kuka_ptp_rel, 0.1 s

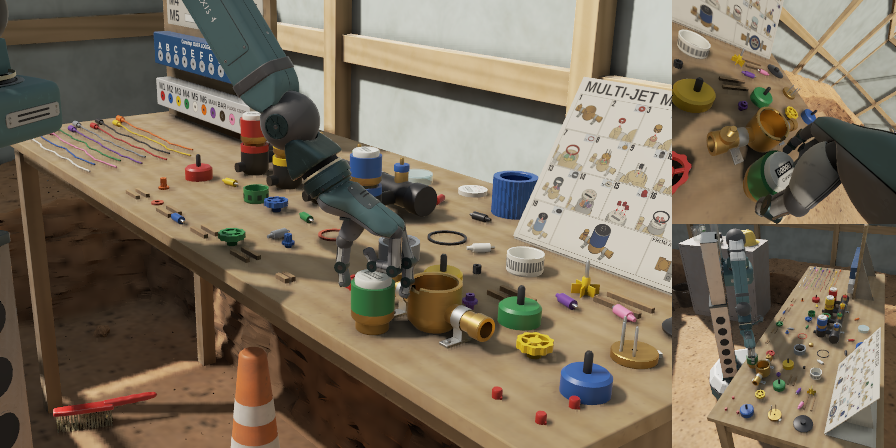R joints 92 57 88 -2 0, 54 -652 66, 0 0 -100, -3 -100 0, 46, tips 15 5 124, 15 89 125, 6 43 74. Torso joints 724. Base. Camera -943 -1023 504, 87 37 -32, 39 -92 1

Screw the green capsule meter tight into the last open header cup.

GRIP(38.5)
